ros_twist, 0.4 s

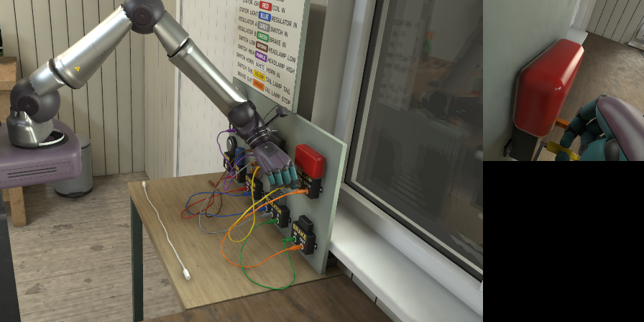R 612 -353 207, 35 -17 -92, -10 -98 15, 0, tips 17 36 107, 18 56 109, 6 45 63, -10 43 56, -22 42 51. Base. Camera -85 -1220 742, 49 78 -39, 86 -50 7

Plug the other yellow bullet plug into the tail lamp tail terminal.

twist: {linear: {x: 0.020, y: 0.002, z: 0.002}, angular: {x: 0.00, y: 0.00, z: 0.00}}
gripper: {position: 0.000}
thumb: {thumb_x: 0.000, thumb_y: 0.000, thumb_z: 0.000}
index: {index_x: 0.000, index_y: 0.000, index_z: 0.000}
middle: {middle_x: 0.000, middle_y: 0.000, middle_z: 0.000}
ring: {ring_x: 0.000, ring_y: 0.000, ring_z: 0.000}
little: {little_x: 0.000, little_y: 0.000, little_z: 0.000}
cmd_vel: {linear: {x: 0.000, y: 0.000}, angular: {z: 0.000}}
